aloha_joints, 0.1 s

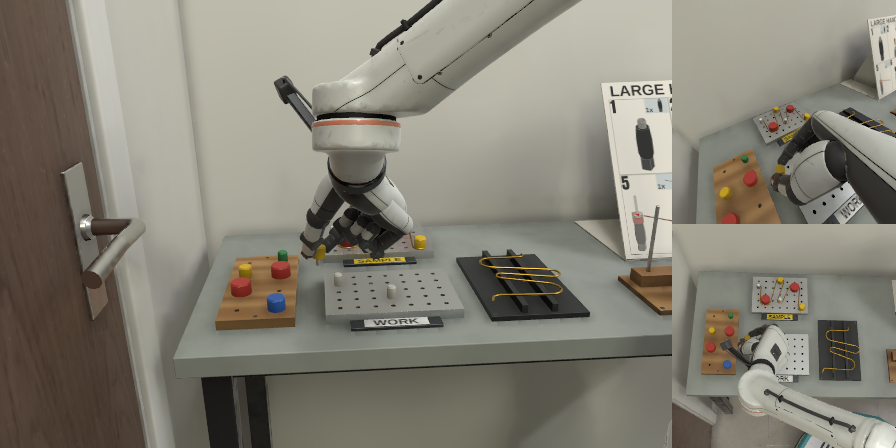R joints -3 7 119 -73 56 145, 636 -120 898, 60 -4 -80, -22 -97 -12, 5, tips 22 48 176, 23 84 178, 9 63 90, -14 60 80, -31 59 72. Torso joints 385. Camera 222 514 1196, 49 -80 -33, -86 -51 -3
[-0.055, 0.118, 2.084, -1.280, 0.974, 2.526, 0.04, 0.022, 0.048, 0.176, 0.023, 0.084, 0.178, 0.009, 0.063, 0.090, -0.014, 0.060, 0.080, -0.031, 0.059, 0.072, 0.385]

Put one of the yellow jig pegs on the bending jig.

[0.063, 0.017, 2.175, -1.166, 0.848, 2.469, 0.00, 0.023, 0.055, 0.174, 0.024, 0.078, 0.176, 0.009, 0.063, 0.090, -0.014, 0.060, 0.080, -0.030, 0.059, 0.073, 0.385]
